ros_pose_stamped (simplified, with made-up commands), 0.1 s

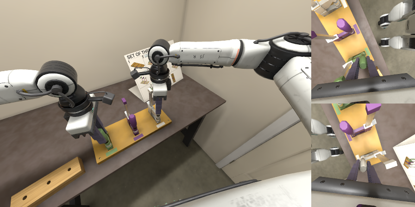R 474 -104 952, 1 0 -100, 98 -18 1, 28. L 387 139 950, 0 0 -100, -100 -3 0, 27. Base. Camera 148 -18 1336, 68 -16 -72, -22 -97 0
right_pose: {position: {x: 0.4745, y: -0.1044, z: 0.9525}, orientation: {x: 0.768, y: 0.641, z: 0.003, w: 0.001}}
right_gripper: {position: 0.0275}
left_pose: {position: {x: 0.3871, y: 0.1388, z: 0.9499}, orientation: {x: -0.718, y: 0.696, z: -0.002, w: 0.002}}
left_gripper: {position: 0.0273}
base: {forward: 0.0000, left: 0.0000, turn_left: 0.000}

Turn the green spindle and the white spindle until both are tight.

right_pose: {position: {x: 0.4743, y: -0.1054, z: 0.9505}, orientation: {x: 0.880, y: 0.475, z: 0.000, w: -0.002}}
right_gripper: {position: 0.0237}
left_pose: {position: {x: 0.3860, y: 0.1379, z: 0.9491}, orientation: {x: -0.532, y: 0.846, z: 0.002, w: -0.001}}
left_gripper: {position: 0.0225}
